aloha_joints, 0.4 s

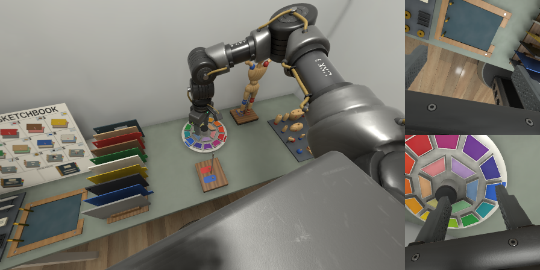R joints 100 28 -113 106 -70 3 135, 507 -208 124, 1 0 -100, -53 85 0, 58. L joints -29 136 22 111 -59 31 140, 456 439 310, 0 0 -100, 0 -100 0, 110. Torso joints 691. Base. Head -25 53. Camera 117 -31 638, 54 -25 -80, -42 -91 0
[-0.501, 2.381, 0.378, 1.939, -1.038, 0.539, 2.451, 1.00, 1.752, 0.484, -1.976, 1.847, -1.218, 0.060, 2.352, 0.53, 0.691, 0.000, 0.000, 0.000, -0.434, 0.927]

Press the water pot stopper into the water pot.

[-0.500, 2.381, 0.378, 1.938, -1.038, 0.539, 2.450, 1.00, 1.833, 0.434, -1.987, 2.003, -1.199, 0.092, 2.545, 0.53, 0.691, 0.000, 0.000, 0.000, -0.433, 0.927]
